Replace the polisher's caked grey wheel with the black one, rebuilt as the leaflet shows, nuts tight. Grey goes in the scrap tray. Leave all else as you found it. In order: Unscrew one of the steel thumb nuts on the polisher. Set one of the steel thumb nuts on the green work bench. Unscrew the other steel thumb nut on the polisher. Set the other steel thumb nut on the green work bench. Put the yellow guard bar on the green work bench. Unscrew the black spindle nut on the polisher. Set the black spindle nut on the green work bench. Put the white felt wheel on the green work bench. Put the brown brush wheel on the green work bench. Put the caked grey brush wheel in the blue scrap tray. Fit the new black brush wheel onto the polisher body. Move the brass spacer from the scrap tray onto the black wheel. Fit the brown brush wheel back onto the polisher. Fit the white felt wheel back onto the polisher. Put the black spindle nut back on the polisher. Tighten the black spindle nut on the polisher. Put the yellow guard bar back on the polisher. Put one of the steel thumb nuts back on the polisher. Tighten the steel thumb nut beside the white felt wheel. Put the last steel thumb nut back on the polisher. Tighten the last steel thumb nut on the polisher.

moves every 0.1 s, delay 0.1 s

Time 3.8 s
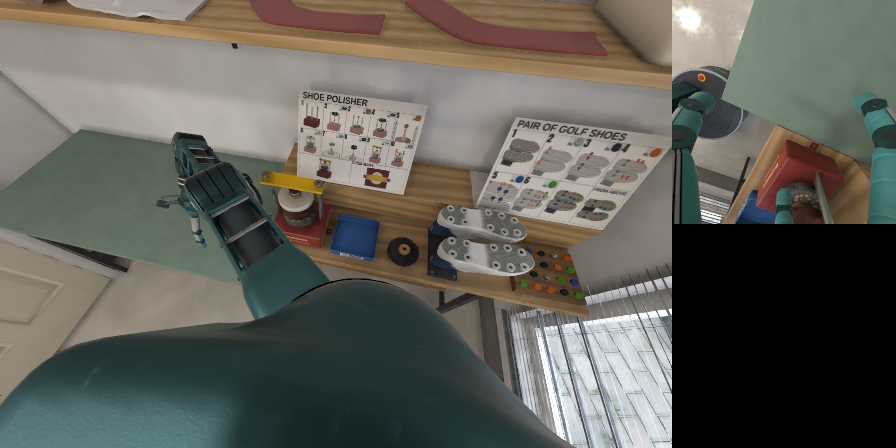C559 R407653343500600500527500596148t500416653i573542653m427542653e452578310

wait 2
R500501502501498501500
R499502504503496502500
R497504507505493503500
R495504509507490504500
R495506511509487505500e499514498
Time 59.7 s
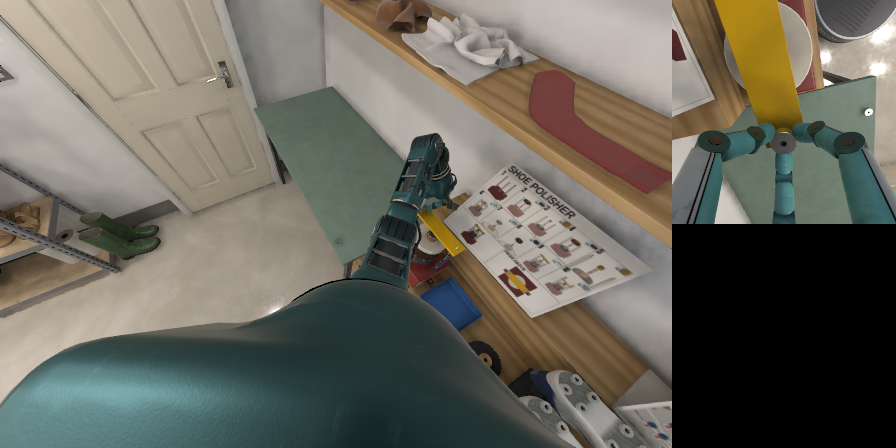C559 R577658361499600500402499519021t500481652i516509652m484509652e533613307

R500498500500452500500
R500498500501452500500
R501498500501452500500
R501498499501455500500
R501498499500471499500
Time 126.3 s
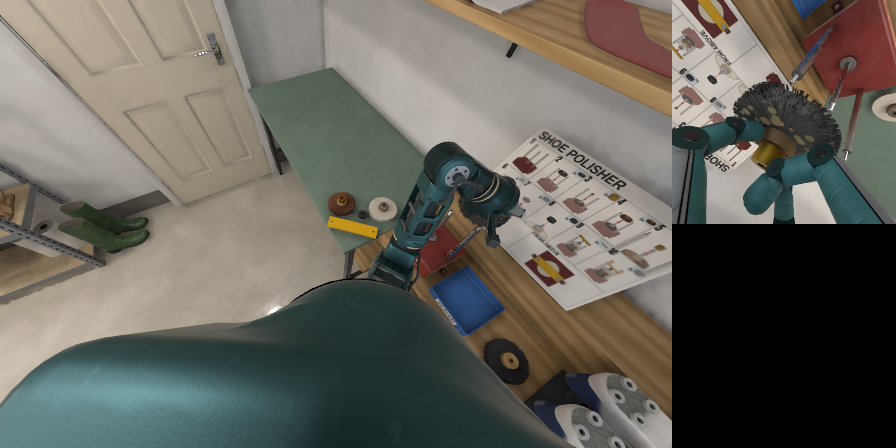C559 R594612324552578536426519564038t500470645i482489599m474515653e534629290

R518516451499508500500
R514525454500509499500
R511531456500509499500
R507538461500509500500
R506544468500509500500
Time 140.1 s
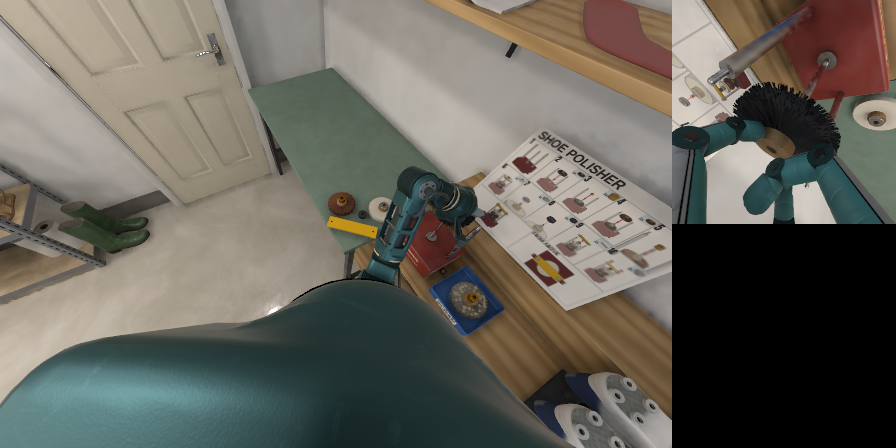C559 R584632341546578542418520553038t500470645i482489599m474515654e523637283

R500512501
R500514500
R500517499
R499525499
R499534500
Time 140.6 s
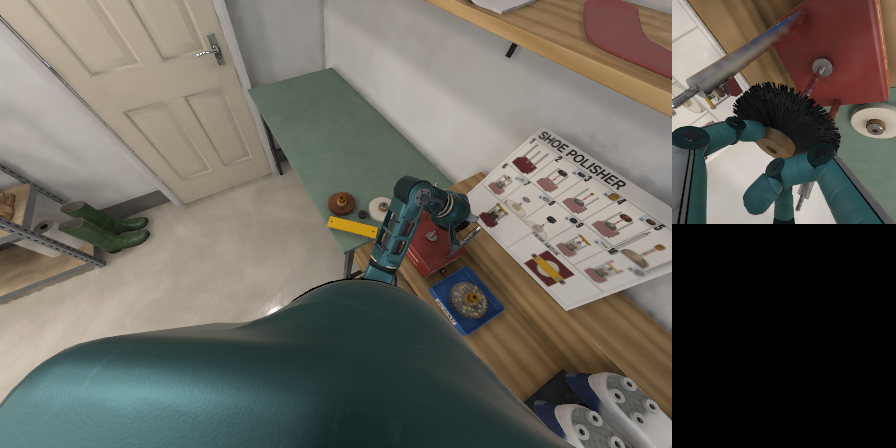C559 R584641341546578542418520553038t500470645i482489599m474515654e521639278

R500539500
R500540500
R500540499
R499540499
R499536500
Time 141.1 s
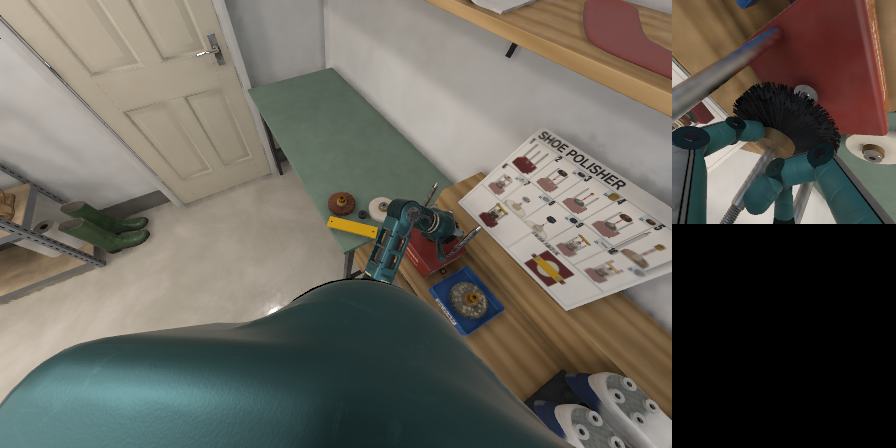C559 R584659341546578542418520553038t500470645i482489599m474515654e517643271

R500531500
R500522499
R500514499
R500506500
hold
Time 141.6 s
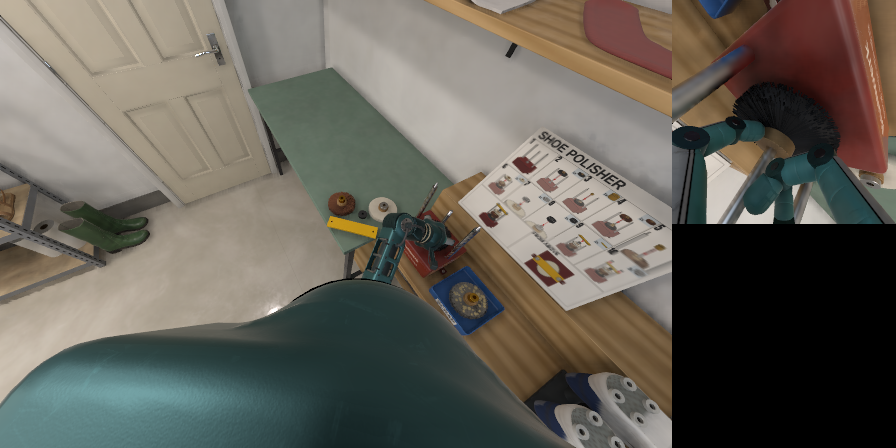C559 R584672341546578542418520553038t500470645i482489599m474515653e515644267

hold
Rt500485503m491505499
Rt500484501m493504498
Rm493504498
Rt500496499m494504499
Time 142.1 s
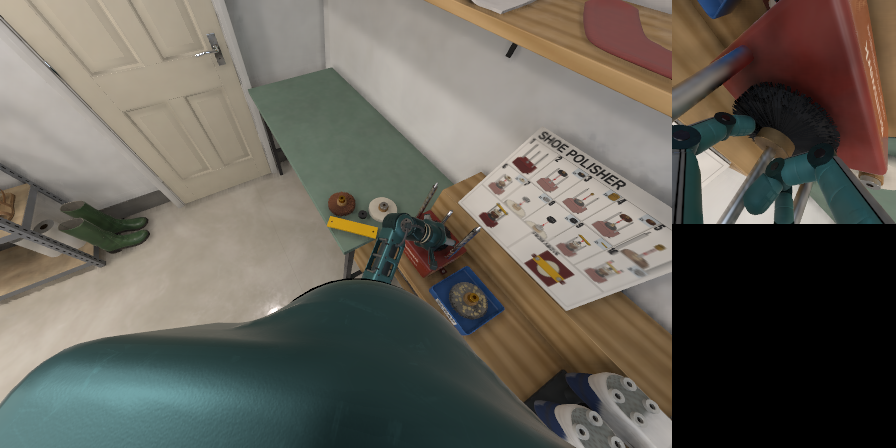C559 R584672341546578542418520553052t500455647i482489599m468519652e515644267

Rt500504500m498501500
Rt500507500m500500501
Rt500506500
Rt500504499
hold
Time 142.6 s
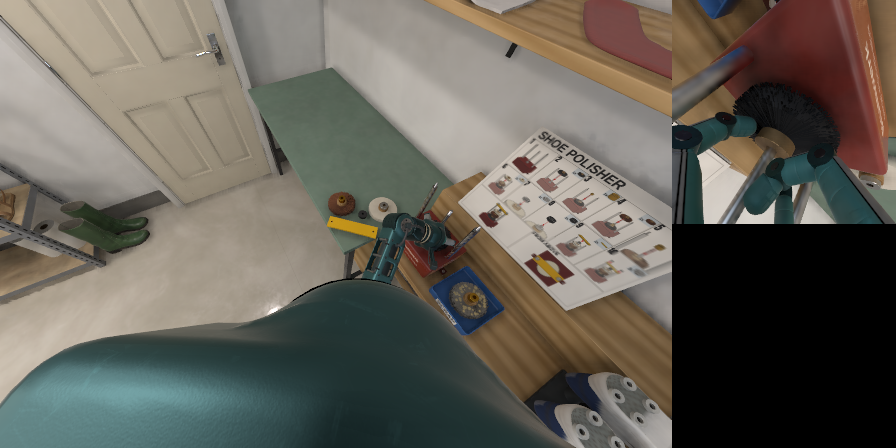C559 R584672341546578542418520553049t500462646i482489599m466519652e515644267

hold
R489493494t500501500
R477485488
R468477481500502500500
R466473478501505500500
R470469473501507501500
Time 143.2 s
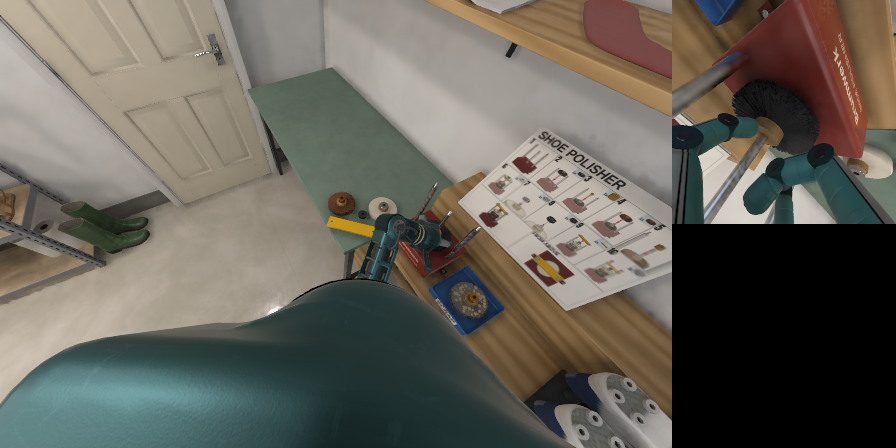C559 R574665335547578542419520555048t500463646i482489599m466519652e511646262

R479468468501509501500
R494472463501510501500
R509479459501509501500
R524490460501509501500
R535500464501508500500
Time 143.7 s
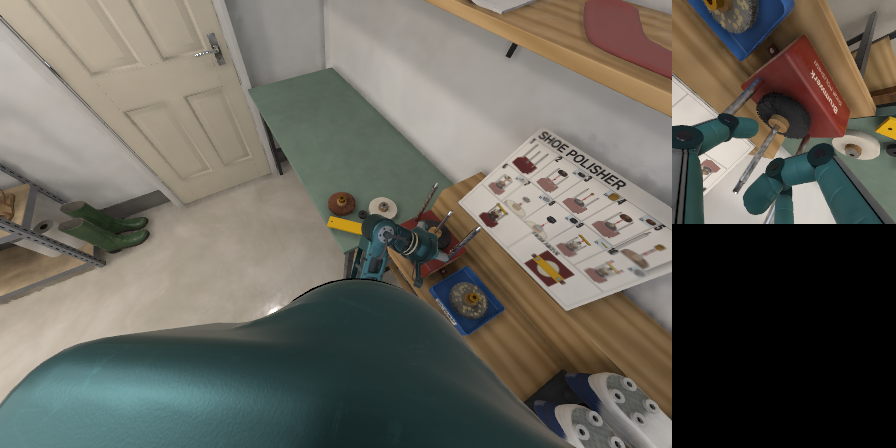C559 R570651317552577536428517567048t500463646i482489599m466519652e509647256

R541508470501508500500
R543512474501507500500
R545515476501507500500
R545516477501506499500
R544517477500505499500
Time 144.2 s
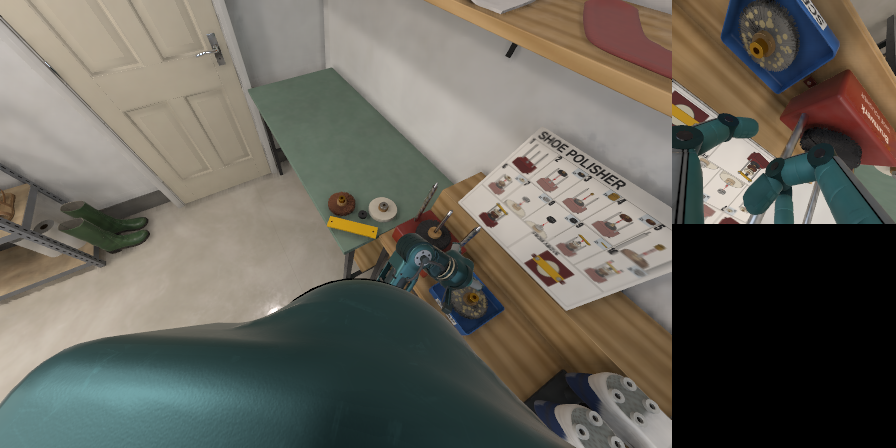C559 R590656303555577532436515575048t500463646i482489599m466519652e512647253

R542520477500505500500
R536527480501504500500
R527533485501503499500
R514532491500502499500
R505525496
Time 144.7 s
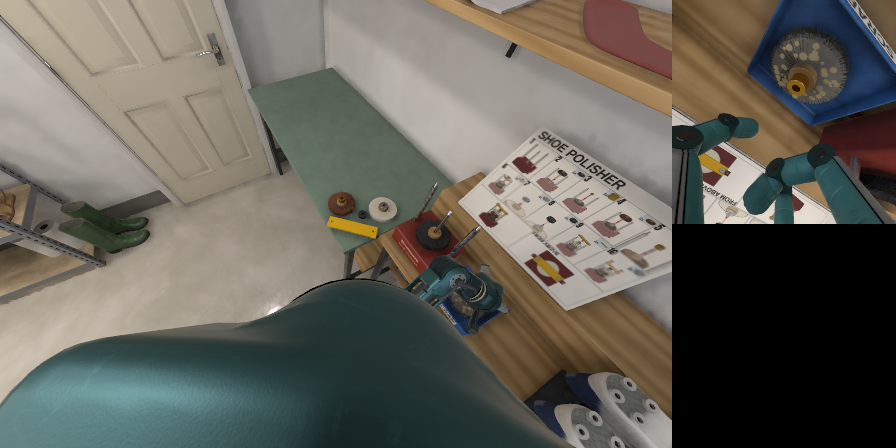C559 R610670292557577528442514580048t500463646i482489599m466519652e515647252

R501514500
hold
hold
hold
R500511500
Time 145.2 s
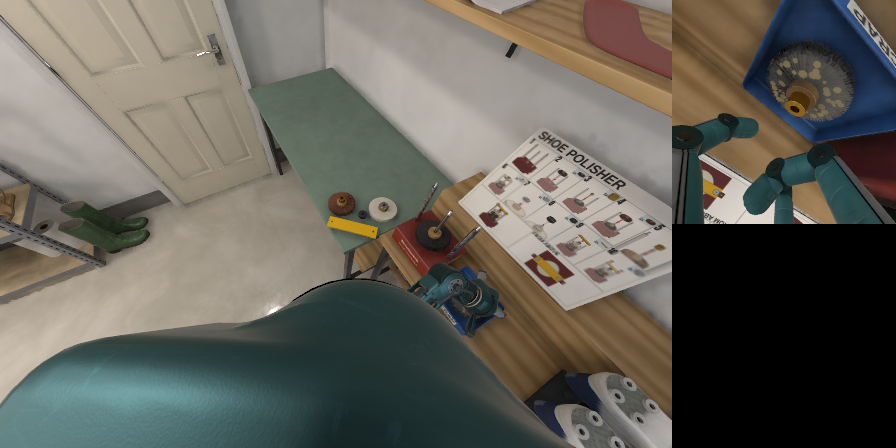C559 R611675292558577528442515580048t500463646i482489599m466519652e515647252

R499522500
R499528500
R499527500
R499524500
R499519500
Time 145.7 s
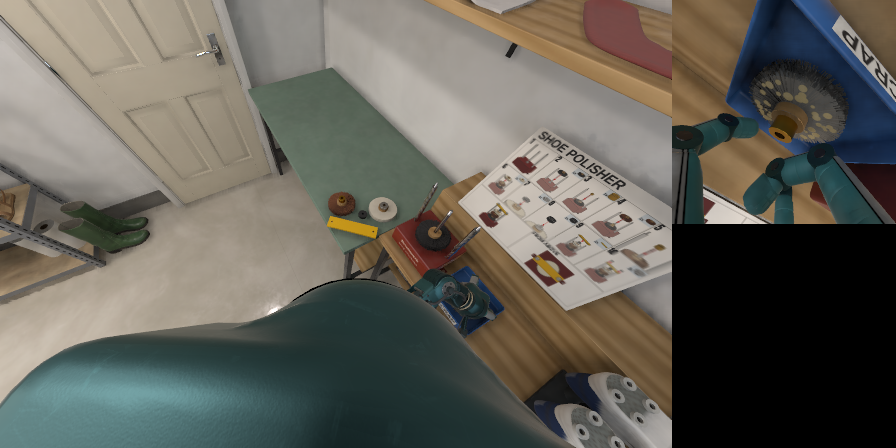C559 R611686292558577528442515580048t500463646i482489599m466519652e514647251

R500510500
R500503500
R500500500
hold
Rt500498500m508495500
Rt500515498m507496501
Rm508496501
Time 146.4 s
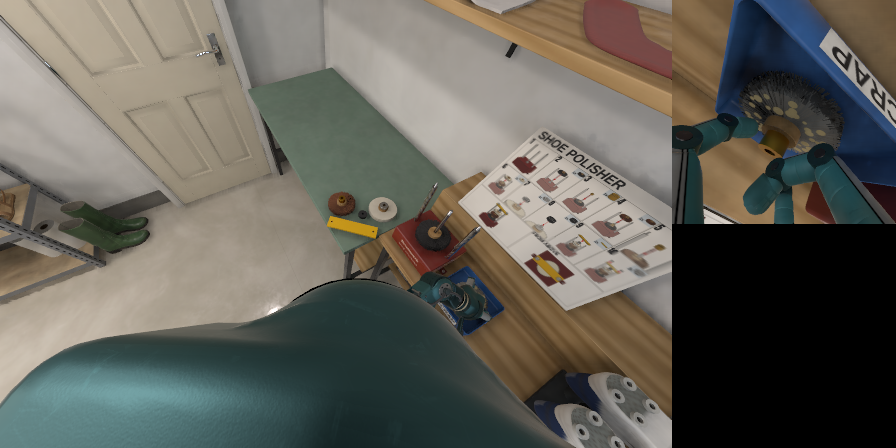C559 R610690292558577528442515580043t500465646i482489599m471517653e513647251

Rm508495500
Rm509495499
Rt500502500m508495499
hold
Rt500502499m508495499
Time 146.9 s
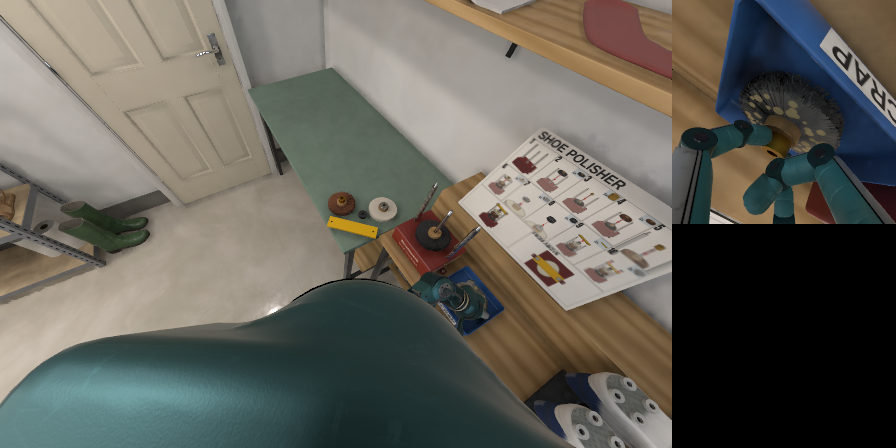C559 R610690292558576528442515580028t500478644i482489599m480512653e514647251

Rt500504497m510494498
Rm511493496
Rt500504496m513493494
Rt500505496
Rt500506496
